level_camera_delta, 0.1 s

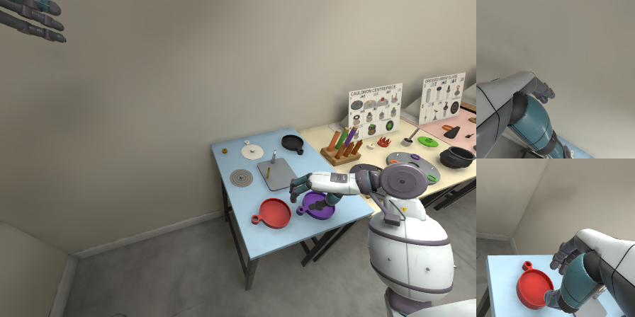R 218 503 315, -27 96 11, -86 -29 41, 42, tips 22 26 153, 34 89 155, 9 89 154. L -384 48 458, 73 46 50, 66 -32 -68, 119, tips 21 14 152, 30 -130 154, 6 -130 154. Base. Camera 1515, 0 70 71, 100 0 0

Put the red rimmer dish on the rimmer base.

R502500499500500500499t500500500i500500500m500500500 L503498497500500500500 B507509500
